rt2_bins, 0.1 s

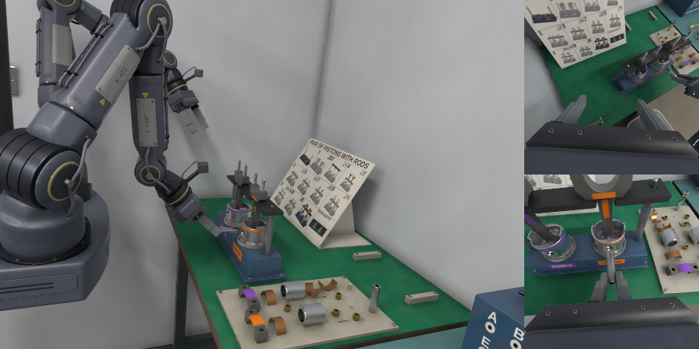R 422 -51 94, 70 -2 -71, -3 -100 1, 15. L 451 286 297, 47 -33 -82, -57 -82 0, 92. Base. Camera 152 -910 484, 39 88 -25, 92 -38 10

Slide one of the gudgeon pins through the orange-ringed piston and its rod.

0 129 128 127 128 128 128 255 128 128 128 128 128 128 42 128 128 128
